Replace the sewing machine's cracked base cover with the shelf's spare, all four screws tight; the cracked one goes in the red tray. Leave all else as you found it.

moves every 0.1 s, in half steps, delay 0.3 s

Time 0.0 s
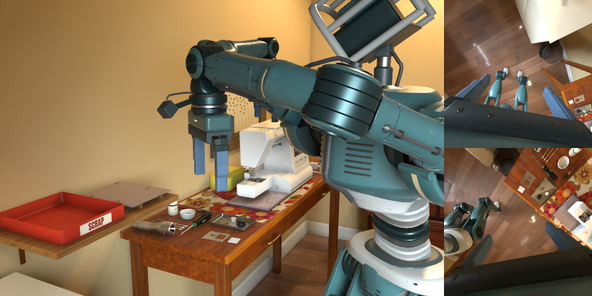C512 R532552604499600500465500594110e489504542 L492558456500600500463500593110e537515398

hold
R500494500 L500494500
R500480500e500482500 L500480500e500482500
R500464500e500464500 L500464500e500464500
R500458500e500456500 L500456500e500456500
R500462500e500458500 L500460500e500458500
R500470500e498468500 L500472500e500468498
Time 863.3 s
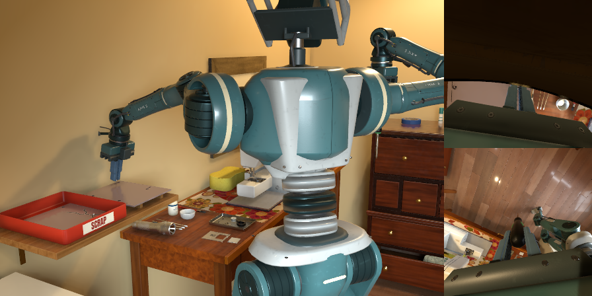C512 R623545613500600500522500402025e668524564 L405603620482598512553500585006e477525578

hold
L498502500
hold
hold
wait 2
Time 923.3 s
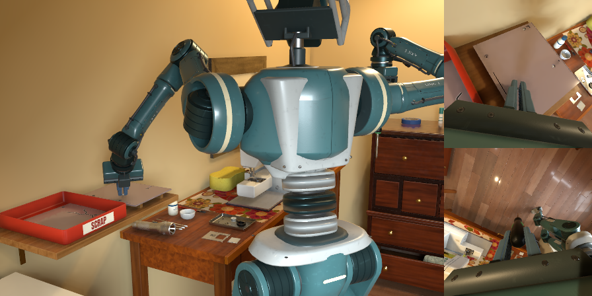C512 R623545613500600500522500402025e668524564 L419602580481579558595500531006e475503572

L500502502
hold
hold
hold
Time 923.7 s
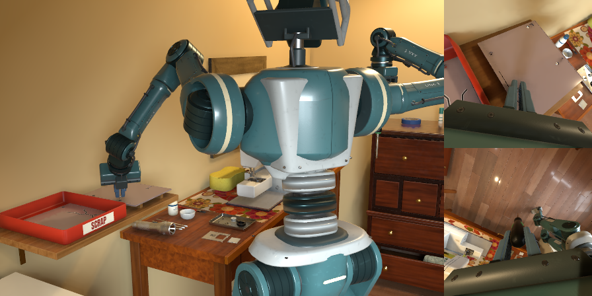C512 R623545613500600500522500402025e668524564 L419603578481579558595500531006e472503572

L502500498
L502500496
L501500494
hold
L500502498
hold
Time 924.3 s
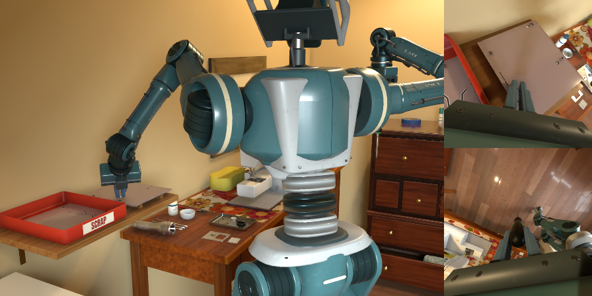C512 R623545613500600500522500402025e668524564 L419603578481579558595500531006e472503572

L500504500
hold
hold
hold
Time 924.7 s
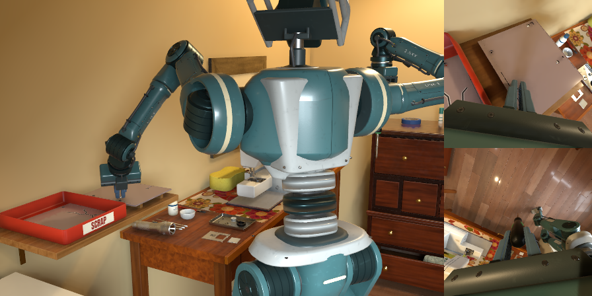C512 R623545613500600500522500402025e668524564 L419603577481579558595500531006e472504572

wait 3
L498500500
L496500500
L498502500
hold
L500502500
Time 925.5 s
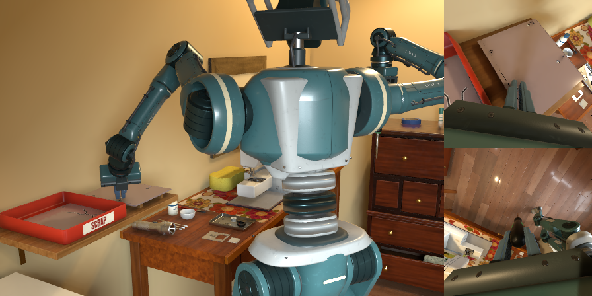C512 R623545613500600500522500402025e668524564 L419604577481579558595500531006e471504572

L500502500
L500502500
L500502500
L500502500
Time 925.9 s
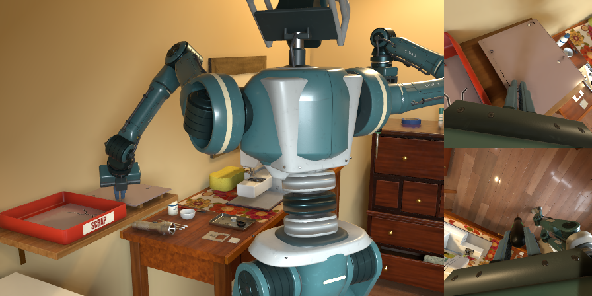C512 R623545613500600500522500402025e668524564 L418604578481579558595500531006e471504572

L500502500
hold
hold
hold
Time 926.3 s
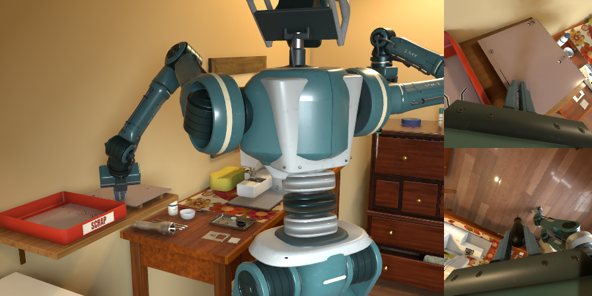C512 R623545613500600500522500402025e668524564 L418605578481579558595500531006e471505572

hold
hold
L500500500500500500510
L500500500500500500506
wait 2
L500498500
L500494500
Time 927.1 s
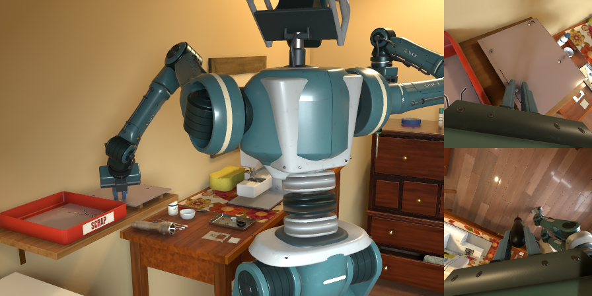C512 R623545613500600500522500402025e668524564 L418605578481579558595500531012e471505572

L500488500500500500504
L500482500
L500482500
L500490500
hold
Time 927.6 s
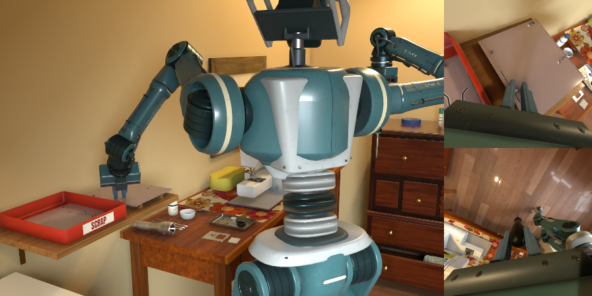C512 R623545613500600500522500402025e668524564 L418603578481579558595500531016e472504572

hold
L500500500500500500503
hold
hold
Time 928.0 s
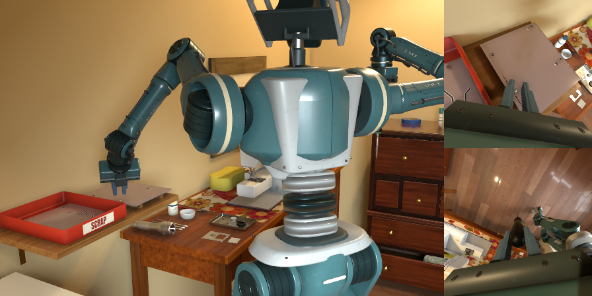C512 R623545613500600500522500402025e668524564 L418601578481579558595500531016e473502571

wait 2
L496478496500498500500
L489460491500496498500e505462486
L478466482497484494500e496464482
L468484475495472492500e491476485
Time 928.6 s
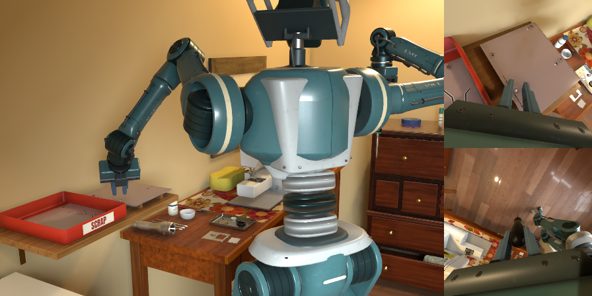C512 R623545613500600500522500402025e668524564 L418600577481579558595500531019e473502571

L461496471493468491500
L457500470493468491500
L457500468495466490500
L457500468495466490500
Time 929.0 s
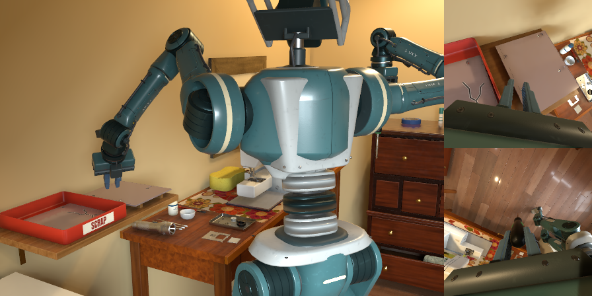C512 R623545613500600500522500402025e668524564 L412594572476582552588496547019e471495567

L457500466493466491500
L457500466493466491500e472488482
L459500468495468490500
L459500468495468490500
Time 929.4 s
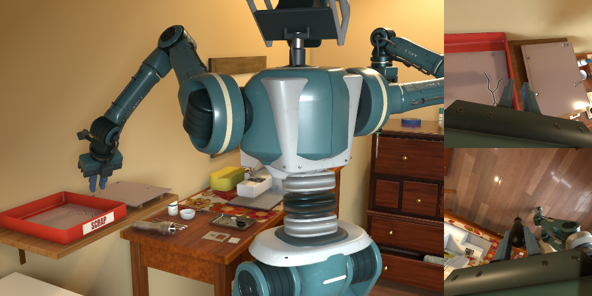C512 R623545613500600500522500402025e668524564 L404594566471585543575493565019e468494566

L457500466493466491500
L457500466493466489500
L459500468493466489500
L459500466493466491500
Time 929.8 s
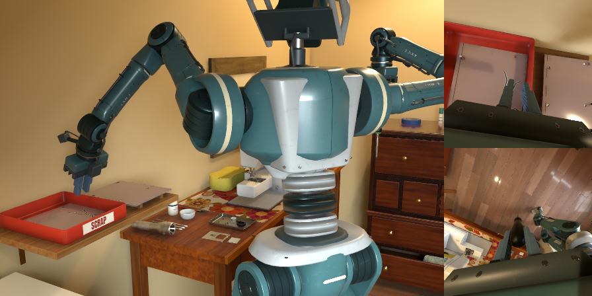C512 R623545613500600500522500402025e668524564 L393594558468590530553491584019e460492562

L459500468495468490500e476514496
L459502468495468490500e472520497
L457502466493466491500e476528502
L459500466493466491500
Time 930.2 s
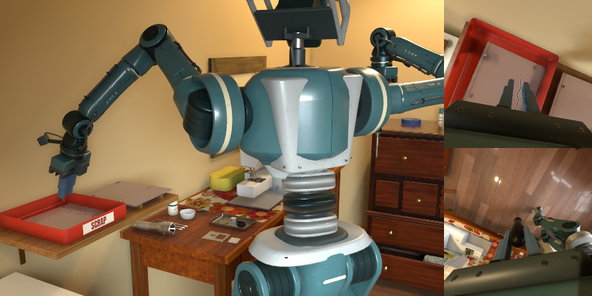C512 R623545613500600500522500402025e668524564 L384595550470594518530492595019e454494560

L459500468495466490500
L459502468495466490500
L461504467495466490500
L463506471495468490500
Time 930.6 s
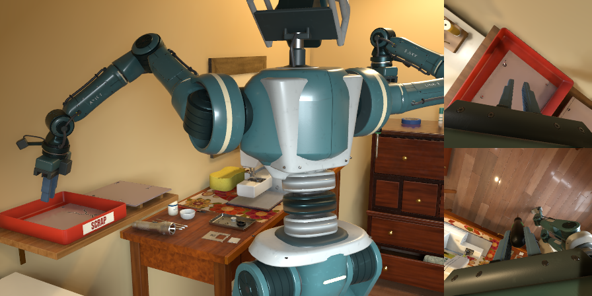C512 R623545613500600500522500402025e668524564 L375595543474596506505495600019e449501561

L472516478495476492500
L480526484498486496500
L489534491e481518492
L496536496500498500500
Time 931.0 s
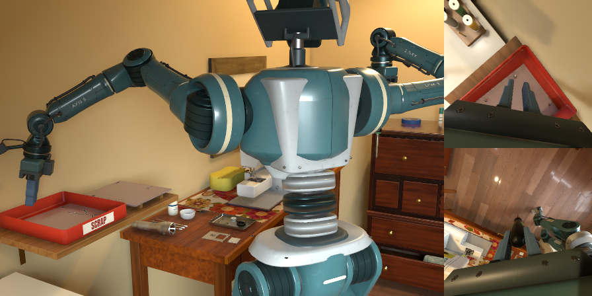C512 R623545613500600500522500402025e668524564 L367597537481598497482499598019e442510560

L500526500
L500514500
L500506502
hold
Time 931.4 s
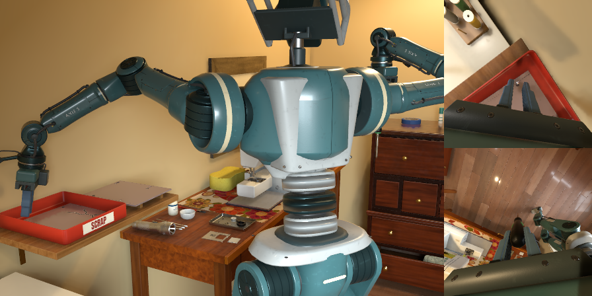C512 R623545613500600500522500402025e668524564 L366603535482598496479500598019e439515559

hold
hold
L496510500500496500500
L492518499500492500500
L494516499500494500500
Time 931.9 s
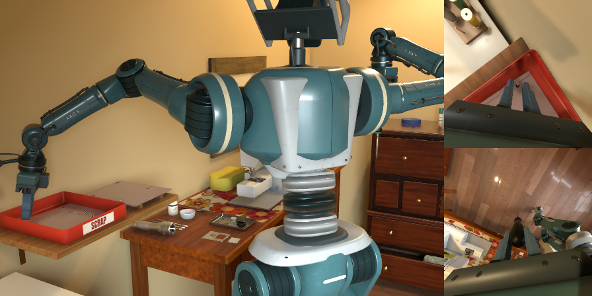C512 R623545613500600500522500402025e668524564 L366604536481598496479500598019e439515559

L498510500
hold
hold
hold
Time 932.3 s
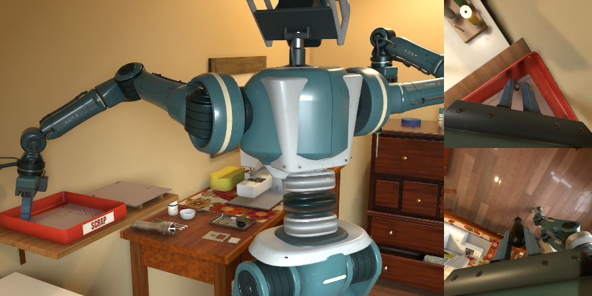C512 R623545613500600500522500402025e668524564 L365607536482598495476500597019e438518559

hold
L500502500
hold
hold
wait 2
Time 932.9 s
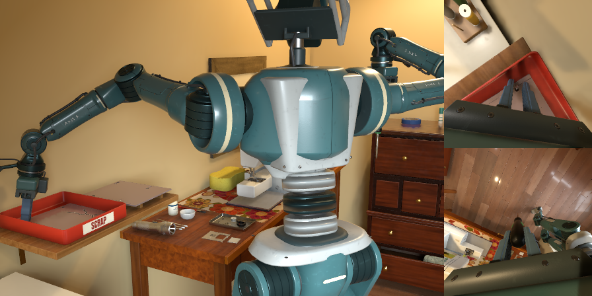C512 R623545613500600500522500402025e668524564 L365608536482598495476500597019e438518559

hold
L500502500
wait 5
L500502500
hold
hold
hold
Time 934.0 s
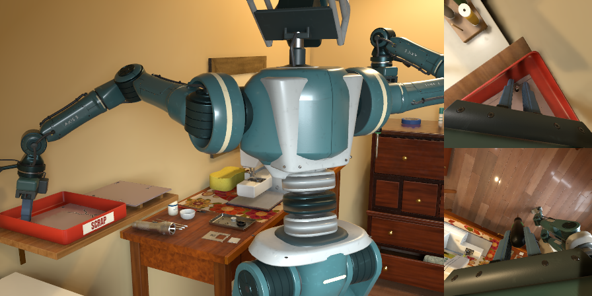C512 R623545613500600500522500402025e668524564 L365608536482598495476500597019e438519559

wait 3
L500502500
hold
hold
L500500500
L500498500
hold
L500496500
hold
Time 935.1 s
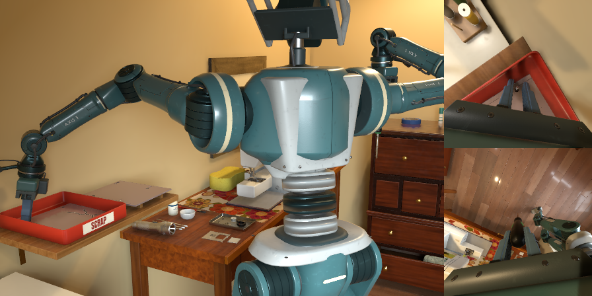C512 R623545613500600500522500402025e668524564 L365608536482598495476500597019e438519559

hold
hold
L500502500
L498502498
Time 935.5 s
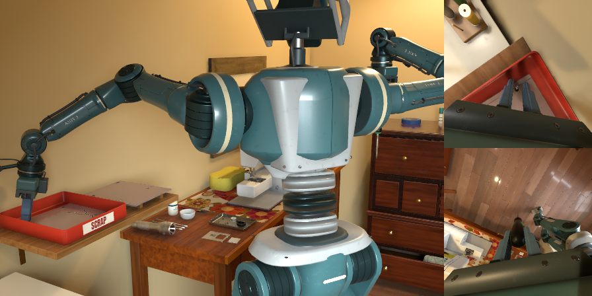C512 R623545613500600500522500402025e668524564 L365608536482598495476500597019e438518559

L498502498
hold
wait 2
L500500500500500500481
hold
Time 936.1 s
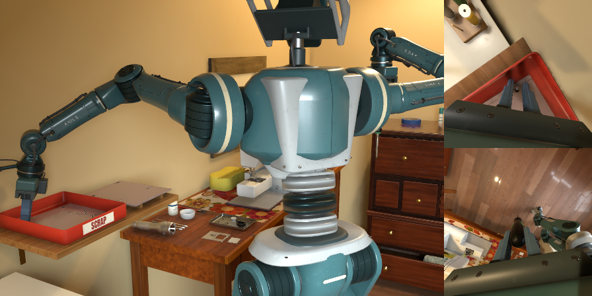C512 R623545613500600500522500402025e668524564 L365608535482598495476500597019e438519559

hold
hold
hold
hold
L496496500
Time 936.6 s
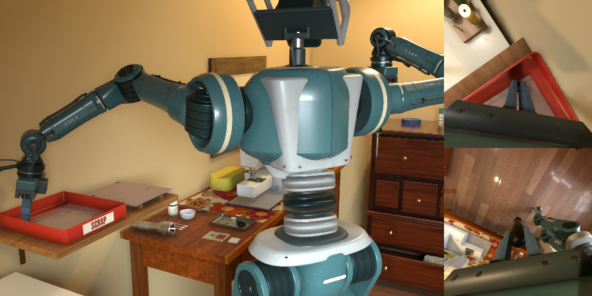C512 R623545613500600500522500402025e668524564 L365608535482598495476500597006e438519559

L494490499
L498470498
L504452502e512466501
L509446507
L513450515500502502500
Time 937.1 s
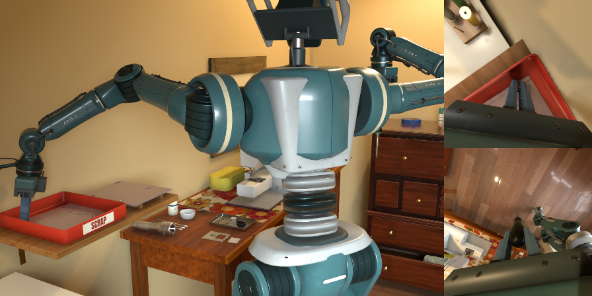C512 R623545613500600500522500402025e668524564 L364605535482598495476500597006e438517559

L517462529501514510500
L522474540501526516500
L528484548504530518500
L529490552504532520500e545458510
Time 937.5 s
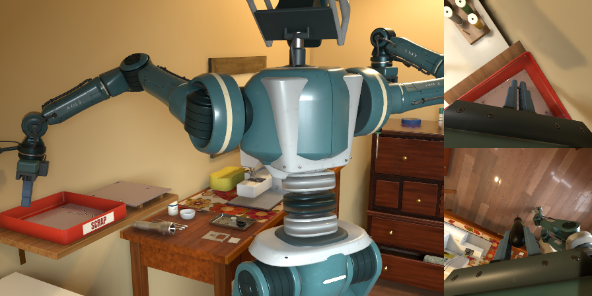C512 R623545613500600500522500402025e668524564 L367594539478597497480499598006e444509561

L529494556504532520500
L532496559504532520500
L536498563504532520500
L538498567504532520500
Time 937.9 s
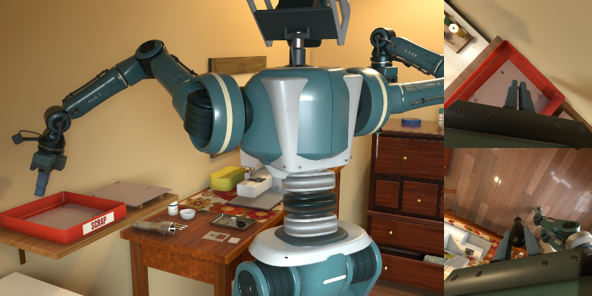C512 R623545613500600500522500402025e668524564 L372592548466594505501495600006e452503563

L543502572504532520500
L547508578504532520500
L550510582504532520500
L550510582504532520500
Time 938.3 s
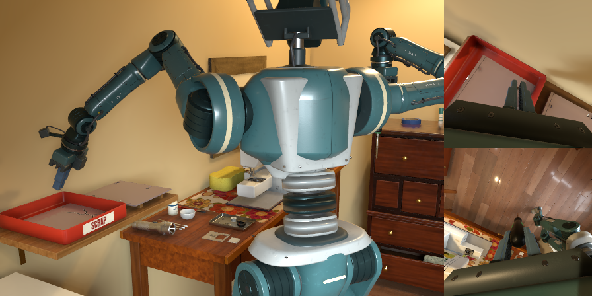C512 R623545613500600500522500402025e668524564 L381592565453586519528494596006e464497566

L545512576504530520500
L540518567504528518500e554538521
L526528542503518512500e521524510
L510532517e503522508
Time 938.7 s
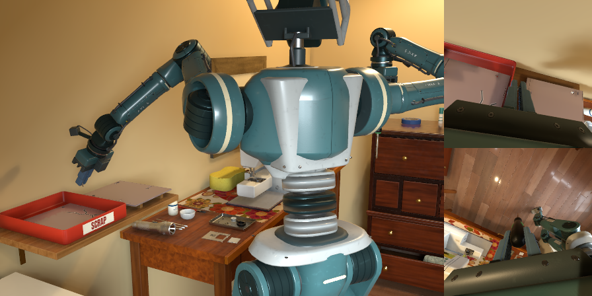C512 R623545613500600500522500402025e668524564 L392594582447578533550498586006e481506574

L503528506e499518506
L500514504
L500506502
hold
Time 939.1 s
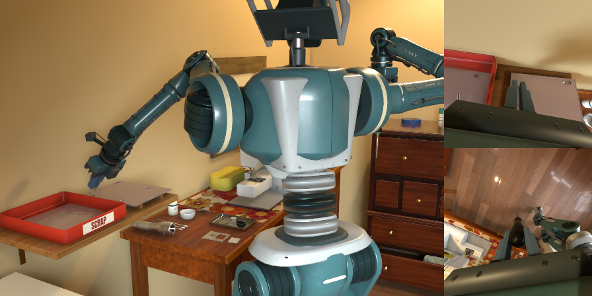C512 R623545613500600500522500402025e668524564 L395600588446575538557500582006e483511576

hold
hold
L511502511e504490498
L522504522e503480494
L527504528e505478493
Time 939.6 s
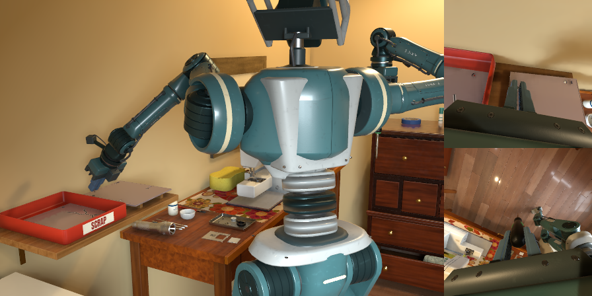C512 R623545613500600500522500402025e668524564 L395601588446575538557500582006e483512576

L522506526e504482496
L512506517
L499504508
L494502505
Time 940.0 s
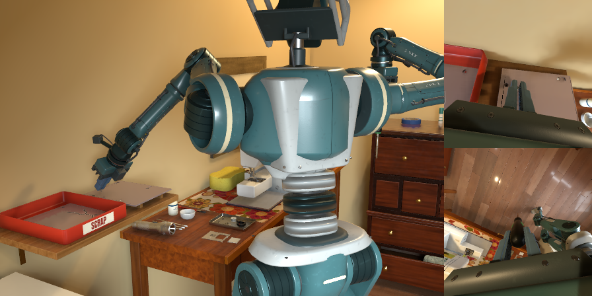C512 R623545613500600500522500402025e668524564 L400602594446575538557500582006e484508575

L496502502
L498502500
hold
hold
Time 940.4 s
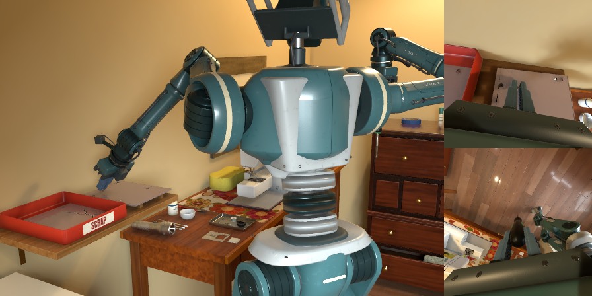C512 R623545613500600500522500402025e668524563 L400602595446575538557500582006e483508575

L498500500
L498502502
hold
hold
hold
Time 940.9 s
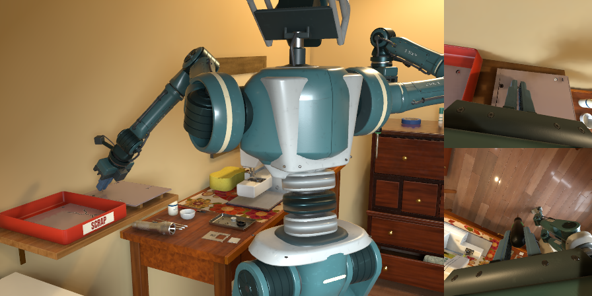C512 R623545613500600500522500402025e668524563 L399603595446575538557500582006e483508575

L498500500
hold
L498502500
hold
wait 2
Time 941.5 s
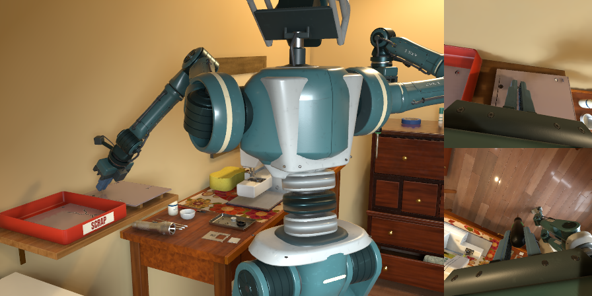C512 R623545613500600500522500402025e668524563 L399603595446575538557500582006e482509575

L498500500
L496500502
hold
hold
hold
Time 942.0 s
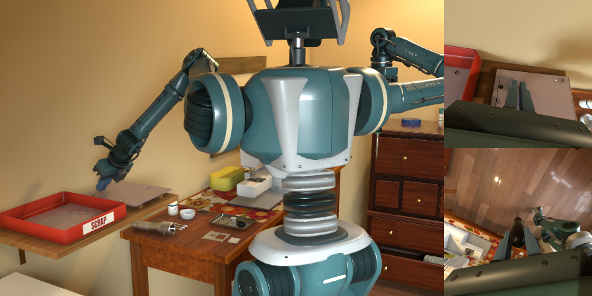C512 R623545613500600500522500402025e668524563 L399603596446575538557500582006e482509575

L500502500
L498502500
hold
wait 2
L498502500
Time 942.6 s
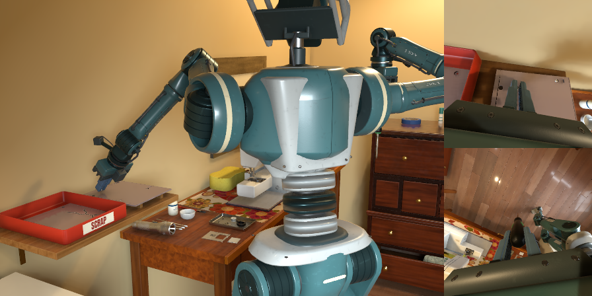C512 R623545613500600500522500402025e668524563 L398603596446575538557500582006e482509576

L496502502
hold
hold
L500502500
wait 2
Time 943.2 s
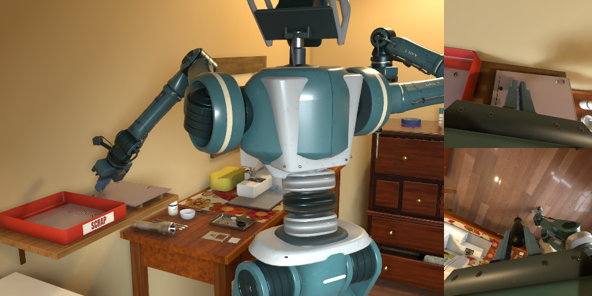C512 R623545613500600500522500402025e668524563 L398603596446575538557500582006e481509576

L498502500
hold
L498504502
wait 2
L502498500
L504494496
L495492484
L485496471
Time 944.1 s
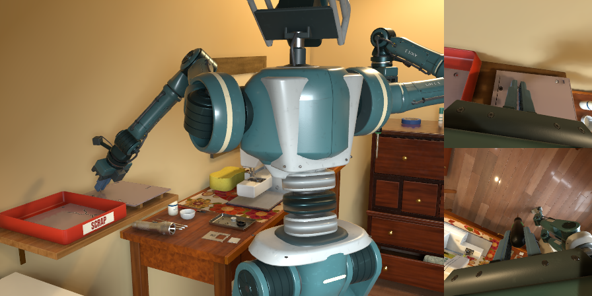C512 R623545613500600500522500402025e668524563 L398603596446575538557500582006e481509575

L481500468
L483502469e478498496
L488502481e482496496
L497502494e494502499
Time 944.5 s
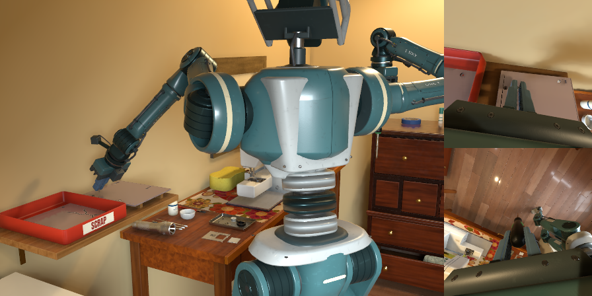C512 R623545613500600500522500402025e668524563 L396602592446575538557500582006e479509575

L500502500e502504502
hold
hold
hold
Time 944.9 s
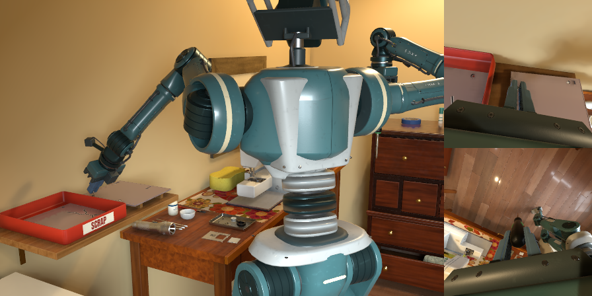C512 R623545613500600500522500402025e668524564 L394603589446575538557500582006e477509575

hold
L500500498
L500502498
hold
L500504500
hold
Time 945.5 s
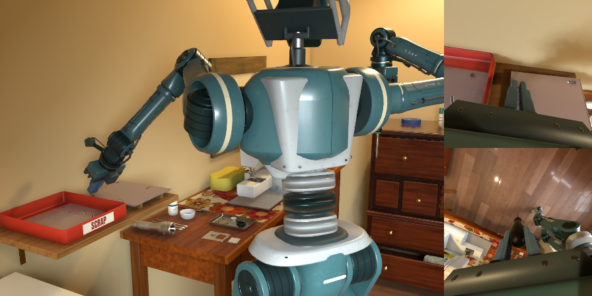C512 R623545613500600500522500402025e668524564 L394603588446575538557500582006e477509575

L500502500
hold
hold
hold
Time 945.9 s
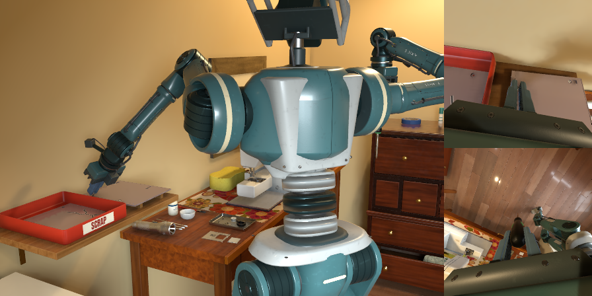C512 R623545613500600500522500402025e668524564 L394603588446575538557500582006e477510575

hold
L498500500
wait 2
L500502498
hold
L500502500
L500502500
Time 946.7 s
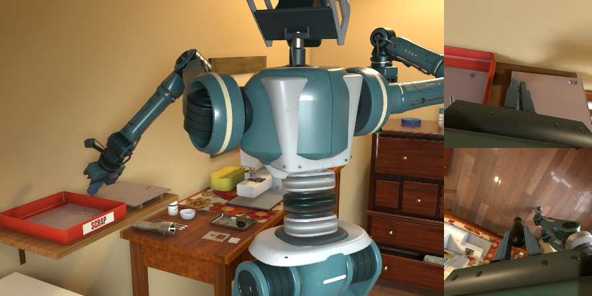C512 R623545613500600500522500402025e668524564 L394603588446575538557500582006e477510575

L500502500
L500502500
hold
L500502500
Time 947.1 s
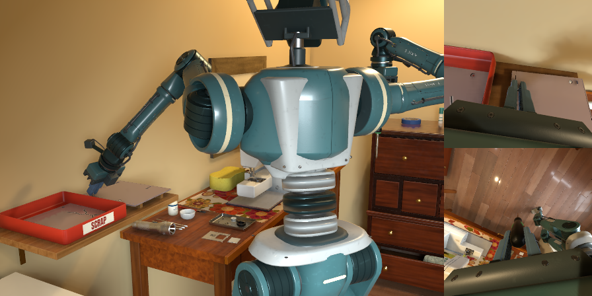C512 R623545613500600500522500402025e668524564 L394604588446575538557500582006e477510575

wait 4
L500500500
L500498500
L498496502
hold
hold
L500502500
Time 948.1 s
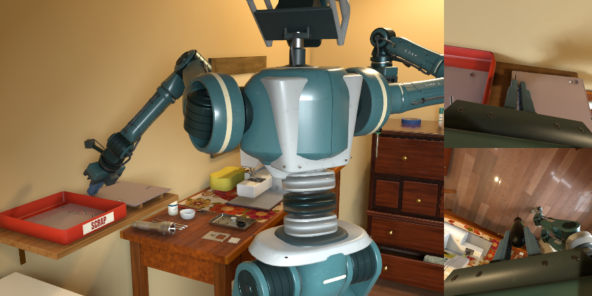C512 R623545613500600500522500402025e668524564 L394604588446575538557500582006e477510575

hold
L500502500
L500502500
hold
L500502500
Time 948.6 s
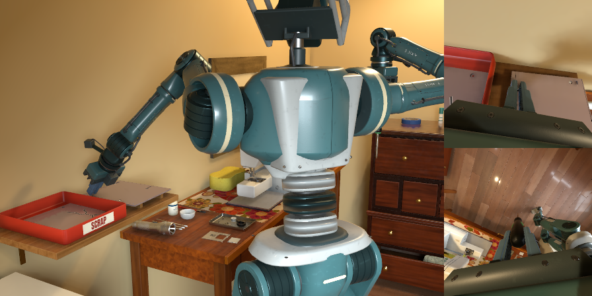C512 R623545613500600500522500402025e668524564 L394604588446575538557500582006e477510575

hold
hold
hold
hold
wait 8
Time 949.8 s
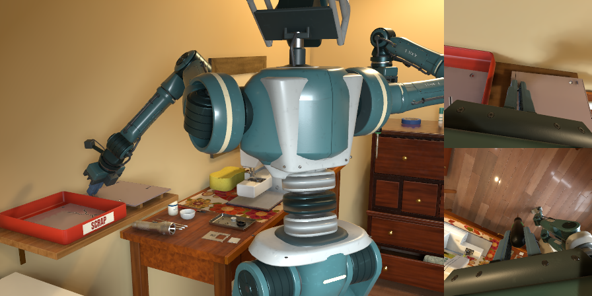C512 R623545613500600500522500402025e668524564 L394604588445575538557500582005e477510575

hold
L500502500
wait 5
L500500500
L500496500
hold
hold
hold
L498500500
hold
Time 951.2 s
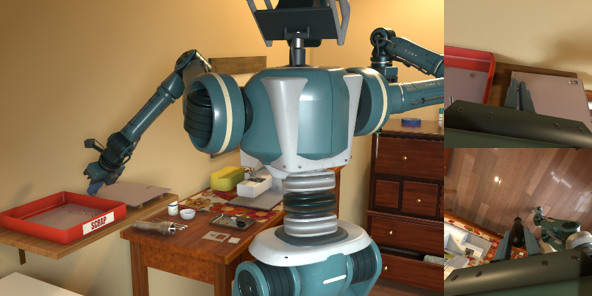C512 R623545613500600500522500402025e668524564 L394604588446575538557500582005e477510575

L500502500
hold
L500502500
hold
L500502500
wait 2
